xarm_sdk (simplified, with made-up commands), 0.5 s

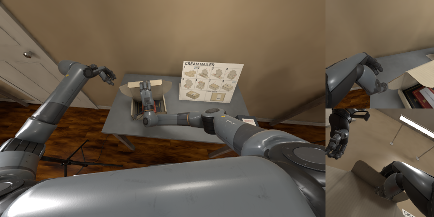R 609 61 1013, 98 2 -20, 20 1 98, 18, tips 18 36 122, 26 71 124, 6 71 124, -15 74 121. L 660 255 1038, -3 -44 -90, -100 -1 3, 35, tips 17 -21 124, 26 -73 125, 6 -72 125, -15 -73 121. Base. Head -6 58. Camera 118 -7 1524, 53 -5 -85, -10 -99 0
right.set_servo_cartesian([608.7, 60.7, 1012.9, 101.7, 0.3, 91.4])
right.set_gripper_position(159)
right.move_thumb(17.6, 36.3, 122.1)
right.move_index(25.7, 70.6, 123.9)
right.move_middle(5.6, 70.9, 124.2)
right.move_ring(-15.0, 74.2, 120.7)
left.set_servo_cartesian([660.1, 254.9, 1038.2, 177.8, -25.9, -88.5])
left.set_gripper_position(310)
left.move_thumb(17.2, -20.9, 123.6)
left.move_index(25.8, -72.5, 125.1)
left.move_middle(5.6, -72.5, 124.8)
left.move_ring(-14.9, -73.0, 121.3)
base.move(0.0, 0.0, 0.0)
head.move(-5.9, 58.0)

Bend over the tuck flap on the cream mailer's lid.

right.set_servo_cartesian([594.9, 60.7, 1038.4, 114.5, 0.4, 91.4])
right.set_gripper_position(263)
right.move_thumb(17.0, 23.6, 123.5)
right.move_index(25.3, 69.1, 124.1)
right.move_middle(5.6, 70.2, 124.3)
right.move_ring(-14.9, 70.7, 120.7)
left.set_servo_cartesian([660.3, 254.7, 1038.0, 177.8, -25.9, -88.5])
left.set_gripper_position(309)
left.move_thumb(17.1, -21.1, 123.3)
left.move_index(25.9, -73.2, 124.3)
left.move_middle(5.6, -73.1, 124.8)
left.move_ring(-15.3, -73.3, 121.3)
